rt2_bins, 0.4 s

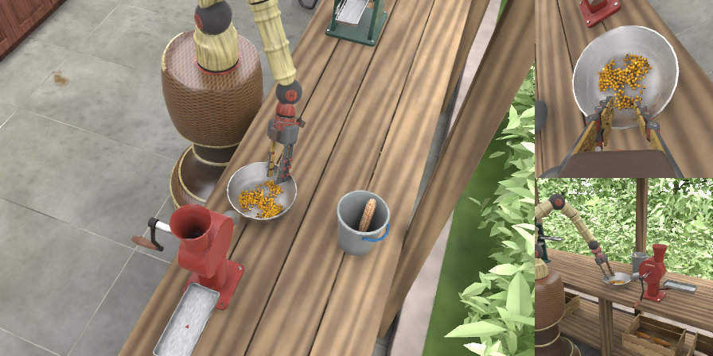R 342 -447 839, -4 -50 -87, -83 50 -25, 40. Camera 511 -1422 2161, -12 58 -81, 98 20 0

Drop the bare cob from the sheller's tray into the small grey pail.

0 128 128 128 127 128 128 177
